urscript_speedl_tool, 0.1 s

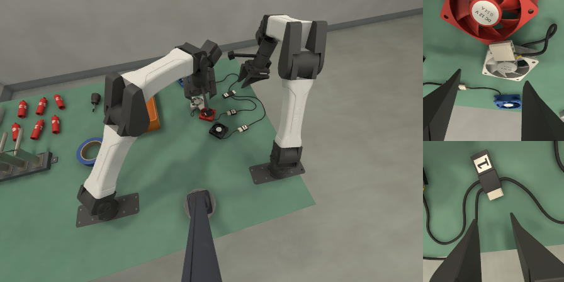R 133 571 604, -24 96 -12, -30 5 95, 39. L -46 577 520, -6 89 45, -99 0 -14, 75. Camera 627, 0 88 48, 100 0 0

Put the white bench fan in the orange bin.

speedl(in_tool([0.001, 0.000, 0.000, 0.00, 0.00, 0.00]), a=5) # right
rq_move(121) # right
speedl(in_tool([0.026, 0.038, 0.055, 0.05, 0.18, 0.14]), a=5) # left
rq_move(1) # left
